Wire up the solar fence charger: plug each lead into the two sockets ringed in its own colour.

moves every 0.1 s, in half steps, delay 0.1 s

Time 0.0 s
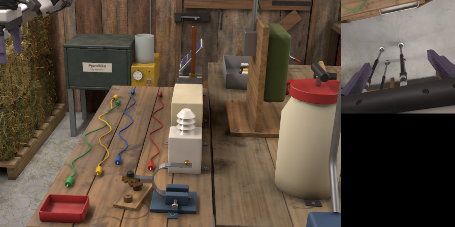C521 R394580556500600501498501400110e411544641

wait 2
R504504497497504501500
R511508492495510502500e504510502
R520514488494516504500e505514503
R527520482490522502500e506520505
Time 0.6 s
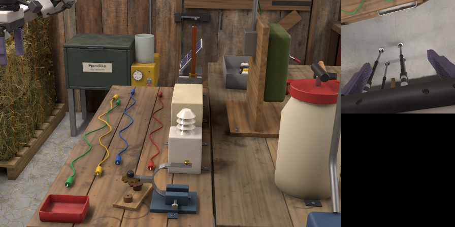C521 R396581554499600498491498400110e412546641

R532526476487528503500e512530508
R540532473483534503500e512536508
R547538470481540502500e512542511
R551546470479544498500e512548513
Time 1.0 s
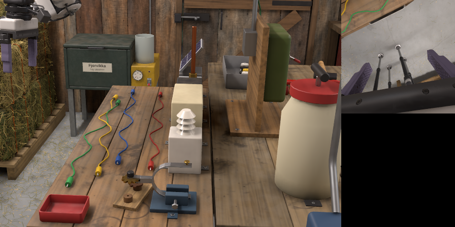C521 R404588549495599488468487406110e414554643

R555550467479546494500e512550511
R558556466478550491500e512554513
R558560466477552488500e511556510
R558564469476552485500e508560511
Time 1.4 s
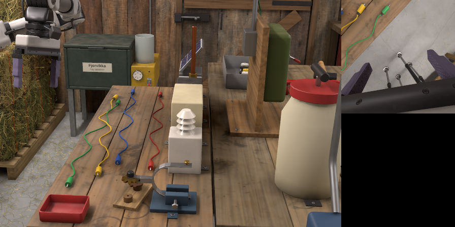C521 R415599542492596474437475427110e417565645

R557568473478552482500e506560510
R554570474479552480500e505560507
R548570475481550477500e503556508
R545570478481548475500e500554509
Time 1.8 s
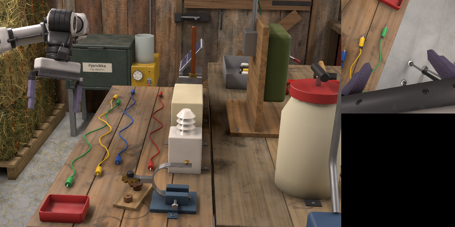C521 R427614536493592462412476459110e418577646

R539568482483546476500e499552506
R531564482485542477500
R526558484487536478500e497546501
R522550489490530479500e496534503
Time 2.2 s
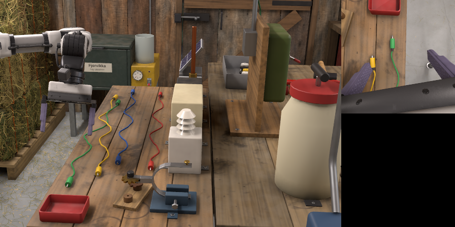C521 R433627532494588454401489491110e418588647

R515542492493524483500e497522501
R512534495494520486500
R509520496497514489500
R504512497498506495500
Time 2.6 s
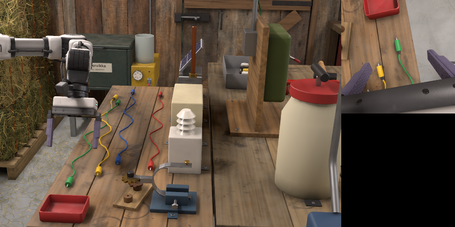C521 R436635531496587450400500507110e417593647

hold
R500500500500500500500
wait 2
R498524486500498500460
R498546474500498500460
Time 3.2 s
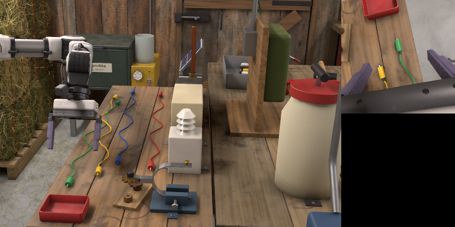C521 R436635530497587450400500507110e418594646

R497556467500498500460
R498548472500496500460
R497528483500496500460
R498510495500498500463
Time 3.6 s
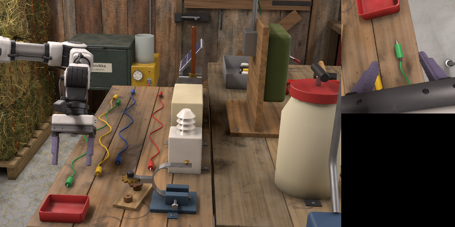C521 R436646524497587450400500505066e419599642

hold
hold
hold
hold
Re502490501
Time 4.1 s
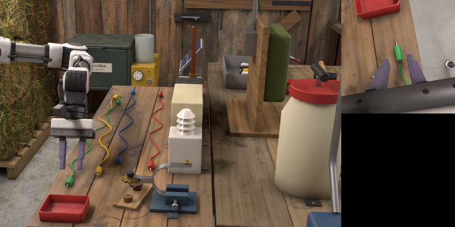C521 R435646524498587450400500504035e419599642

R500506500
R500510500
R500510500
R500510500
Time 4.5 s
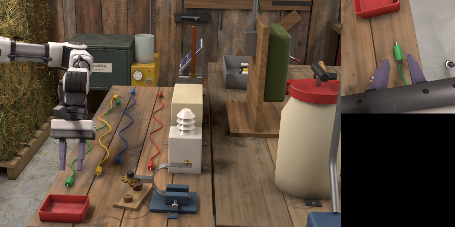C521 R435647524498587450400500504035e419599642

R500510500
R501510498501502498500
R501510498
R499510497
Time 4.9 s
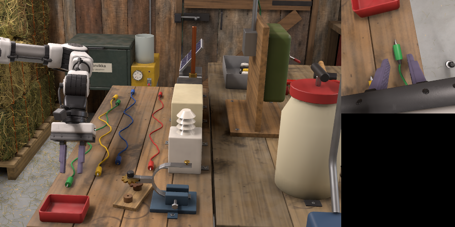C521 R436649524498587450400500505035e419600641

R499508497
R500508496
R500508491
R498506490
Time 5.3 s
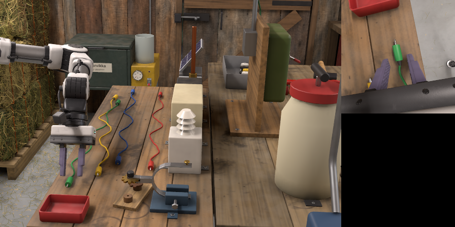C521 R436651523498587450400500505035e419601640

R498506490
R500506491
R501506489
R500506491
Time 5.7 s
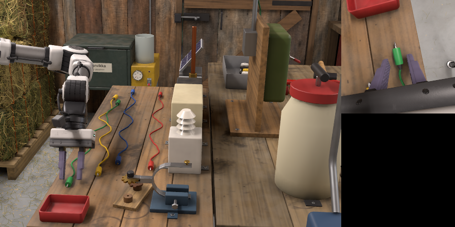C521 R435652521498587450400500505035e420601638

R500506491
R500506491
R500500500
hold
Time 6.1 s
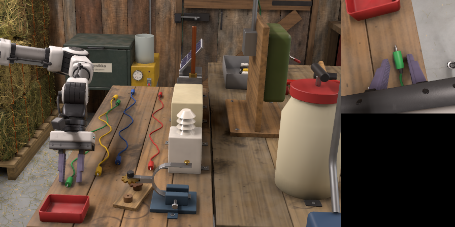C521 R435653520498587451400500505035e420602638

hold
hold
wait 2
R500500500500500500466
hold
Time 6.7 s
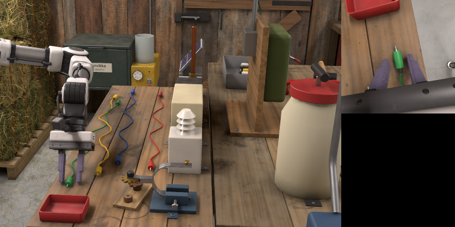C521 R435653520498587450400500505035e420602638

hold
hold
hold
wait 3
R500486500498494499500
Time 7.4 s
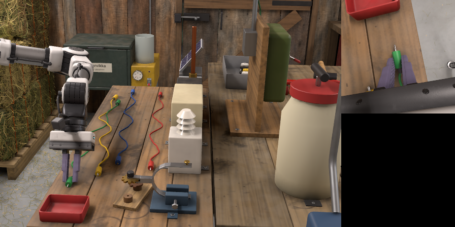C521 R435653520498587450400500505015e420602638

R500466500498488499500
R502434501500478500500
R504412506501470503500e507446504
R514406530499464502500
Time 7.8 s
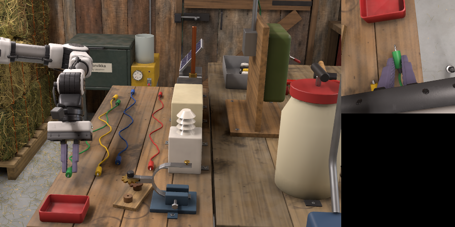C521 R436641520505587450400500490015e421596639

R529418557500460500500
R543448587500460500500
R550478604500462500500e458488577
R555498613500462500500e450492585
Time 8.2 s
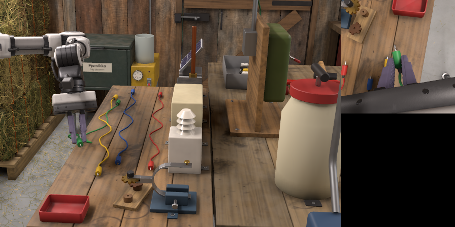C521 R445629539520586454408500460015e415589652

R555502613500460500500e448498575
R554504615500460500500e447502569
R555500613500460500500e448496563
R554504615502460501500e449500557
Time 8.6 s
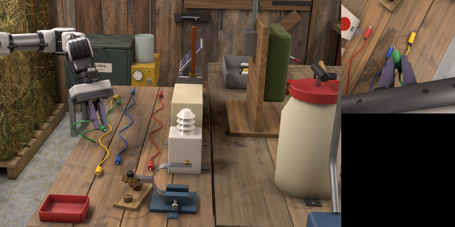C521 R456630563533586462424500435015e404589667

R556500614502460501500e450500551
R555502613500462500500e450502544
R554504615500462500500e456496538
R554504615500460500500e458498535
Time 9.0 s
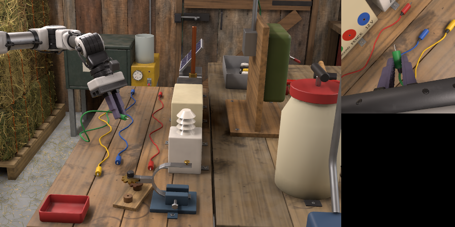C521 R468631587542587472445500416015e394589677

R555506611500460500500e468502524
R561522596500460500500e483506511
R565546576502460501500
R569552542502460501500
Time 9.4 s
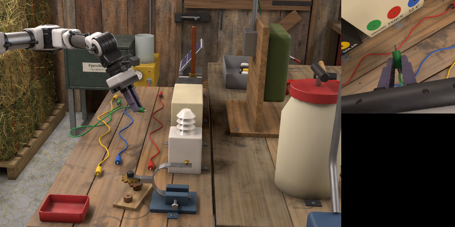C521 R479635604547587483468499405015e390591679

R563550514500462500500
R547536497501468498500
R531520496501474498500
R515506497500484500500
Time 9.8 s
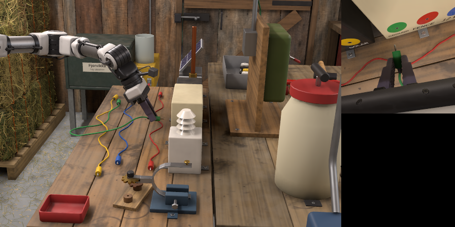C521 R490643606550587496493500400015e397594673

hold
hold
hold
R502500496
R505500494
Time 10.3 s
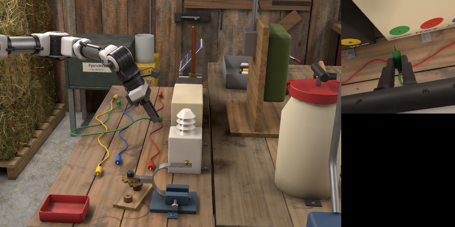C521 R490643606550587497494499400015e398594672

R508500493500502500500
R508500493
R509500491e507490495
R509500491e508494493
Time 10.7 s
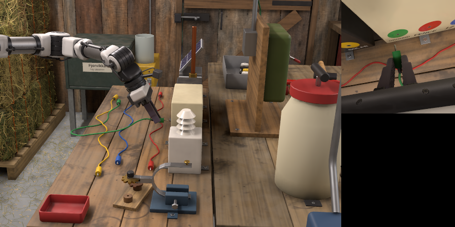C521 R492643604550587496493499400015e400594671

R509498491e508496493
R508498493
R510498494
R510498494
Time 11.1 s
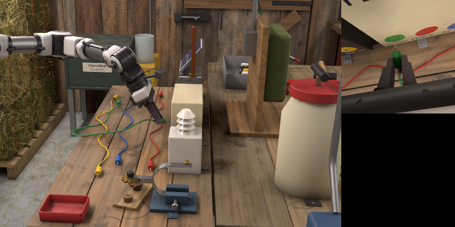C521 R494643602550587496493499400015e402593669

R510500494
R511500497
R512500499
R512500499
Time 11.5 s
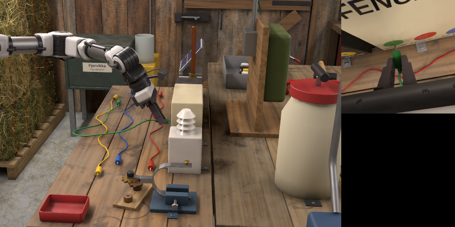C521 R496643601550587496493499400015e403593667

R513500497
R513500496
R515500497
R515500497
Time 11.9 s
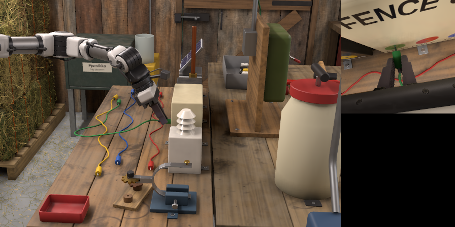C521 R498643602549587497494500400015e404593666

R517500497
R520500497
R524500497
R525500495
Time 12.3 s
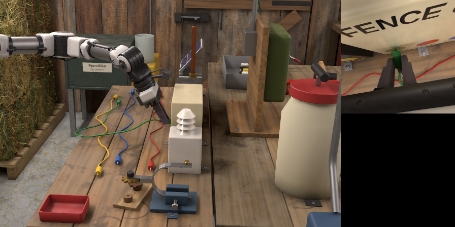C521 R499643602548588497494500400015e405593665

R522500496
hold
hold
R510500498
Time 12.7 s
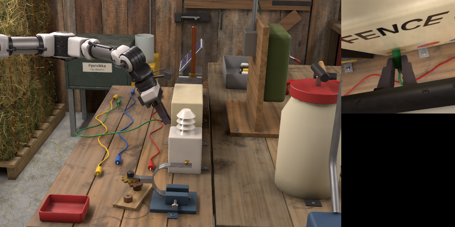C521 R500643602548588497494500400015e406593664

R499500497
R496500498
Re499496502
hold
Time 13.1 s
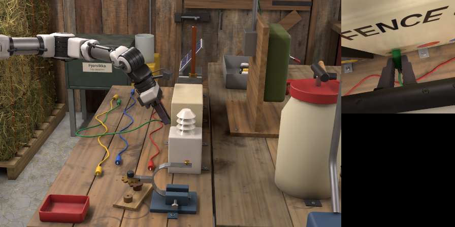C521 R500643602550587496494500400015e405594666

hold
R497498496500500500516
hold
hold
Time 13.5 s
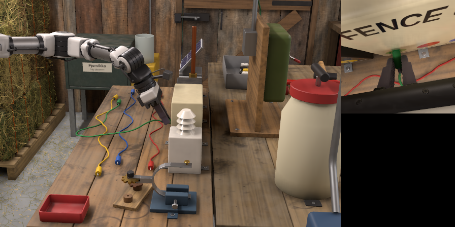C521 R500643602550587497494500400015e405593665

hold
hold
hold
R499500502500500500504
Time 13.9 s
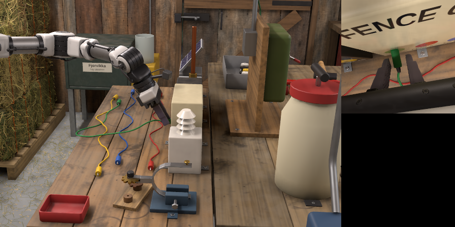C521 R499642601550587497494500400031e405593666

R489492503500494500500
R475480505500486500500
R450464515500470500500
R431456530500454500500e477476527
